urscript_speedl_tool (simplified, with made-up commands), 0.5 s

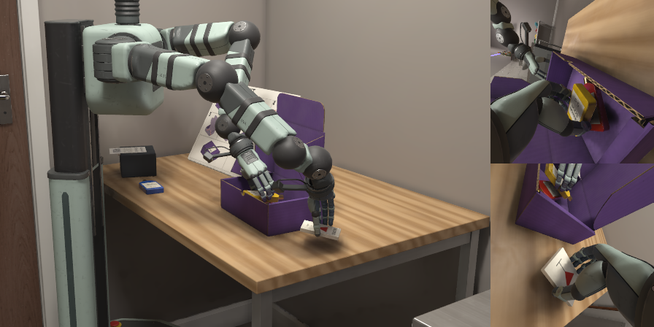R 173 504 1382, 8 100 0, 24 -2 97, 53, tips 13 5 105, 17 71 105, 4 71 106, -10 64 102. L 42 496 1599, 33 94 12, -40 2 92, 49, tips 13 -9 104, 18 -70 105, 4 -71 105, -11 -63 102. Base. Camera 1307, 0 25 97, 100 -1 0

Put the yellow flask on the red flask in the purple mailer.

right: speedl(in_tool([0.001, 0.000, -0.001, 0.00, 0.00, 0.00]), a=5)
right: rq_move(133)
right: set_thumb([0.000, 0.000, 0.000])
right: set_index([0.000, 0.000, 0.000])
right: set_middle([0.000, 0.000, 0.000])
right: set_ring([0.000, 0.000, 0.000])
left: speedl(in_tool([0.009, 0.001, 0.026, 0.00, 0.00, 0.00]), a=5)
left: rq_move(147)
left: set_thumb([0.000, 0.000, 0.000])
left: set_index([0.000, 0.000, 0.000])
left: set_middle([0.000, 0.000, 0.000])
left: set_ring([0.000, 0.000, 0.000])
set_base([0.000, 0.000, 0.000])
